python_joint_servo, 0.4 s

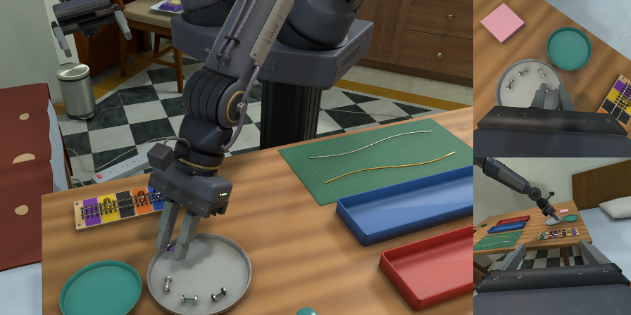R joints 22 32 -6 123 83 60 25, 447 -149 190, 47 83 -28, 84 -52 -13, 110. L joints -1 61 -11 72 -15 18 1, 686 219 38, 47 -5 -88, -10 -100 0, 24. Torso joints 509. Camera 1018 539 523, -68 -43 -59, -54 84 0
right.servo_j([0.377, 0.566, -0.109, 2.142, 1.443, 1.043, 0.441])
right.gripper.move(0.110)
left.servo_j([-0.013, 1.072, -0.187, 1.265, -0.267, 0.310, 0.012])
left.gripper.move(0.024)
torso.move(0.509)

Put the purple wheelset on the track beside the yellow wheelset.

left.servo_j([-0.056, 1.052, -0.076, 1.266, -0.309, 0.378, -0.114])
left.gripper.move(0.022)
